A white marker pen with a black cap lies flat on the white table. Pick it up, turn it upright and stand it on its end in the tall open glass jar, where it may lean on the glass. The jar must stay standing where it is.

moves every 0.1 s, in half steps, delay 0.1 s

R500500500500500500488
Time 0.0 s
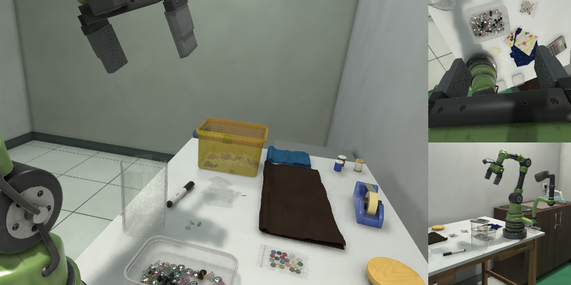C521 R482511346535592519590472468094

R502504512
R505512531502500502489
R512528563503498505500
R518542594503498507488
R522556619505498509500
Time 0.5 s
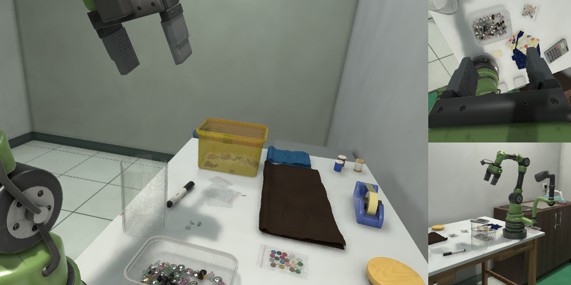C521 R484514353533592520591474468059

R522564633506498511489
R523570637508498511500
R521572637508498511488
R521576635509498509500
R519580635509498509500
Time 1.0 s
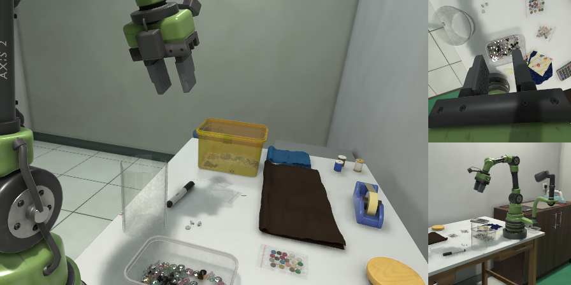C521 R488527380526594524593482468036

R518586632509498509500
R514590630508498511500
R513596625510498512500
R511600621510498512500
R508604617510498512500
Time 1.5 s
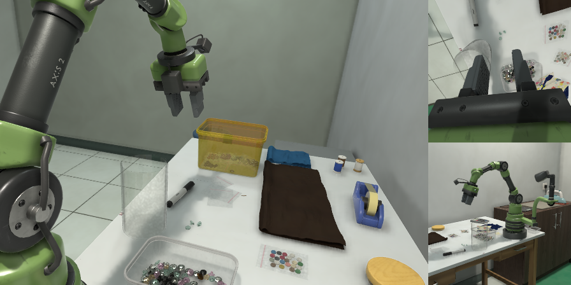C521 R491545405519594529594491469036

R505610612511498510500
R500616605511498510500
R497622599511498510500
R492628588511496510500
R488634579511496510500
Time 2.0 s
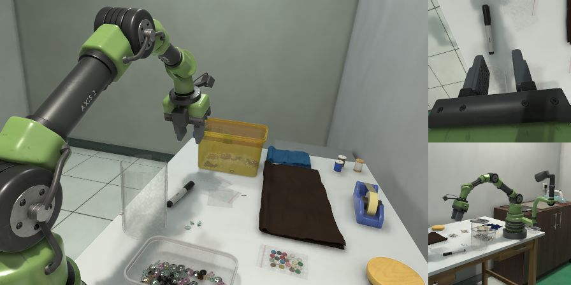C521 R491568425512593534595499469036

R482638566511496510500
R477642555511496508500
R478628539511496506500
R480604525509498505500
R485568516
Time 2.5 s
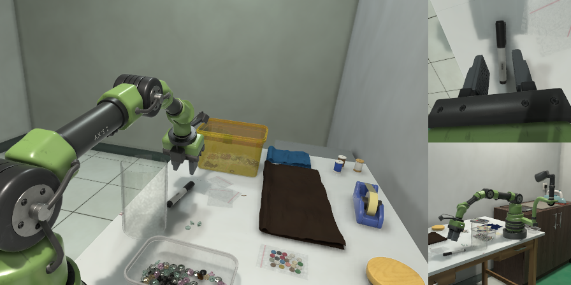C521 R487593435506591540596506472036

R491536509
hold
hold
hold
R500502498
R498506490494500501500
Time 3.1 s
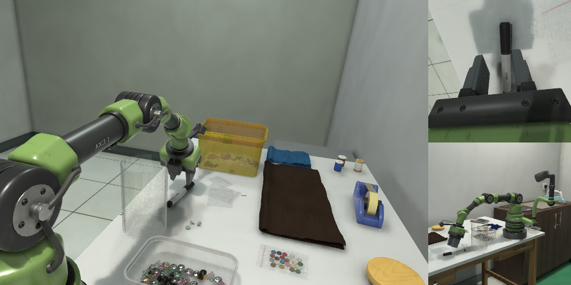C521 R486598436505591542596507472036

R497514481488500502500
R495532479485500504500
R497552483
R498556490494500501500
R499548494
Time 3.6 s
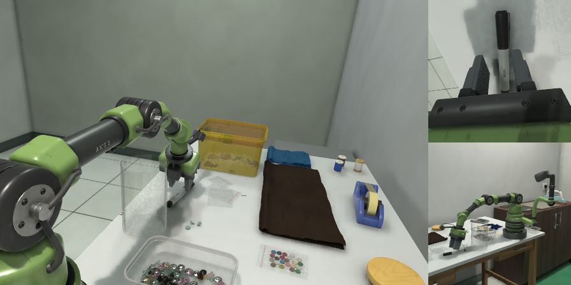C521 R485605433504593535596507472036

R500530498
hold
hold
hold
hold
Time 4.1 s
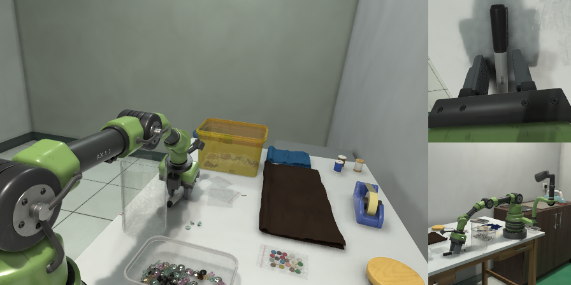C521 R485608433504594535596507472036

R500500500500500500478
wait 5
R500500500500500500497
hold
hold
R502488498500498500500
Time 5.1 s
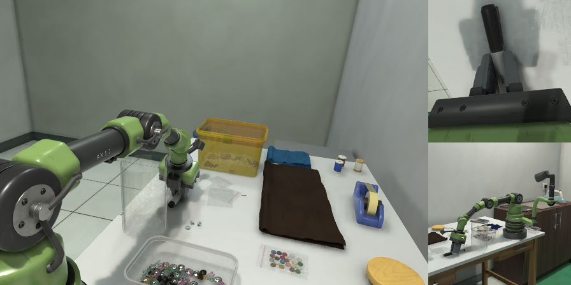C521 R485608433504594535596507472016

R507478495500494500500
R520474487498480500500
R534478477496468501500
R545482469496456501500
R552486464496452501500
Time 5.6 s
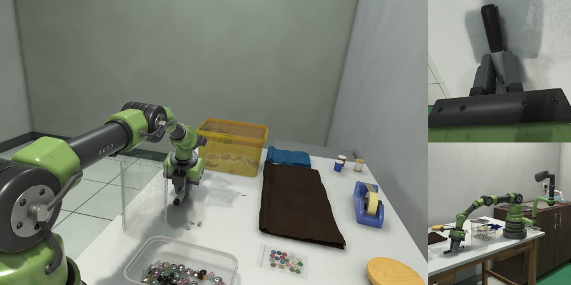C521 R490604430499594533599507485016

R553490458498450500500
R552492453498450500500
R550494451500448500500
R550496451500448500500
R548500449500448500500
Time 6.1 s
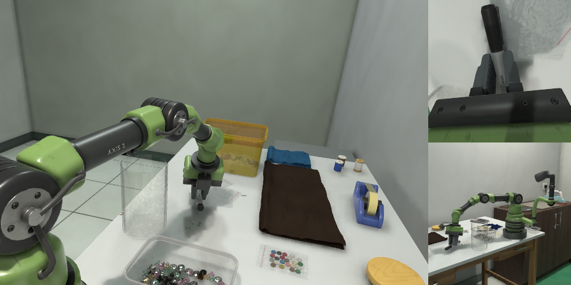C521 R500603421488595530598507519016

R547502447502448500500
R545504444502448500500
R542510442502448502500
R535516447502452502500
R528522452502458502500
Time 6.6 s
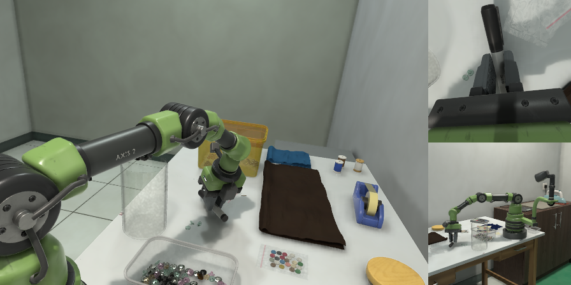C521 R509604411477594525585507552016

R517526468502472500500
R509526481
hold
R500510498500498500520
hold
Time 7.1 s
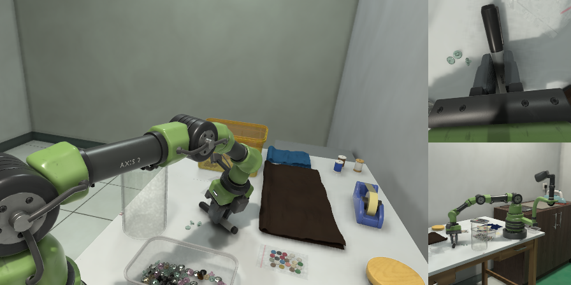C521 R511608406474594523578507562016

hold
hold
hold
hold
hold
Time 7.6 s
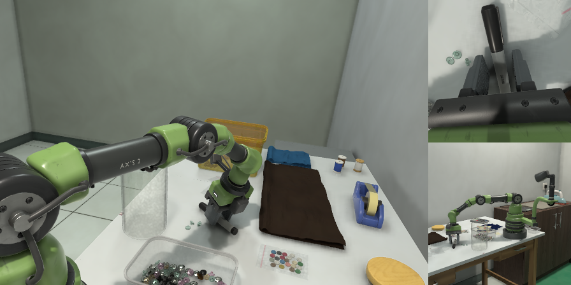C521 R511608406474594523578507562036

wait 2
R505498497508500503500
R507496493515500508500
R512492486524500516500
R515490482531500521500
R520490479536498526500
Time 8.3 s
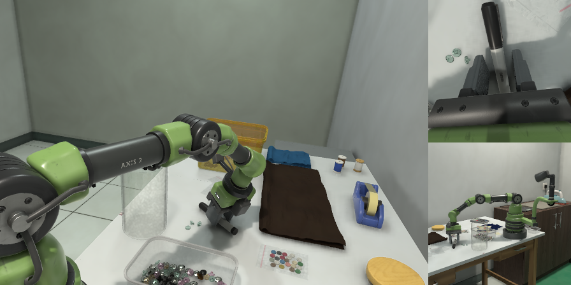C521 R512608405469590530578506563036

R520492479540498527500
R520494477540500527500
R520496477540500527500
R522498477540500527500
R521500479540500527500
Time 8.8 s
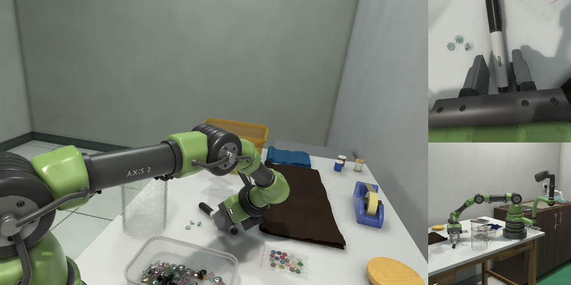C521 R516606401454572552577503564036

R519500481535500522500
R515502484527500518500
hold
hold
R500500498
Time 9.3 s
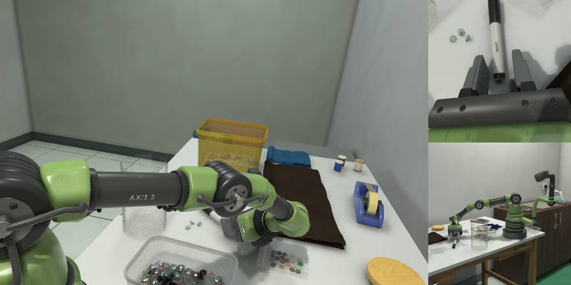C521 R519606398445554564576500565036

hold
hold
hold
R500500500500500500478
hold
hold
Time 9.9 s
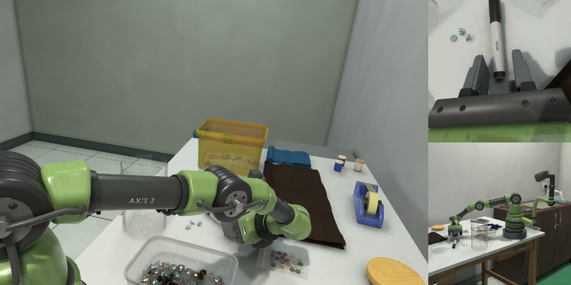C521 R519606397445553565576500565023

hold
hold
R500500500500500500497
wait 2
R500482500500500500495
R500460502498498498500
R495424507493494491500
R488396512486488484500
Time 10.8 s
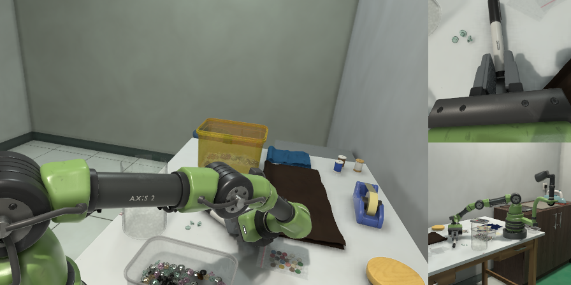C521 R519603398445554564576500565016

R479376517479484477500
R473366516474482470500
R467362515473480467500
R462362512473480463500
R454366509473482463500
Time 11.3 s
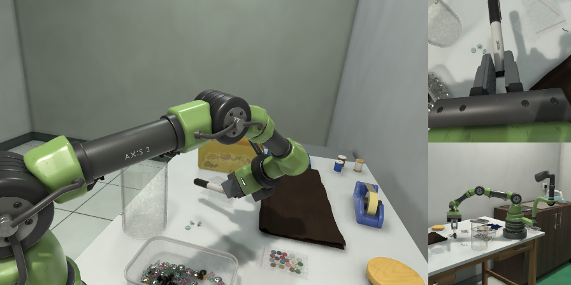C521 R515579401451572549568497573016

R448372506474484461500
R445378504474484459500
R441384499474484459500
R438394496474486459500
R434402492474486458500
